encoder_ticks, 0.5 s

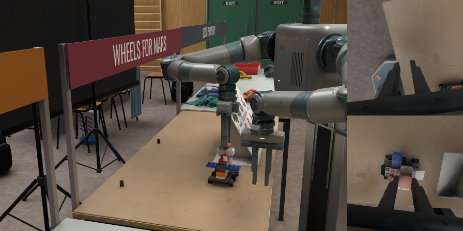R joints 78 18 -92 130 -103 93 -28, 387 -19 149, 0 0 -100, -65 -76 0, 31. L joints 79 54 -103 138 69 -81 -43, 393 240 102, -1 0 -100, 77 -63 0, 26. Torso joints 732. Base. Camera 1033 1216 623, -32 -91 -26, -94 34 -1
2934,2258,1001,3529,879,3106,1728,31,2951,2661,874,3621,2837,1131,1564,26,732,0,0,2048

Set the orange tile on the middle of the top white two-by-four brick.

2923,2263,990,3525,860,3101,1722,0,2951,2661,874,3621,2837,1131,1564,26,732,0,0,2048
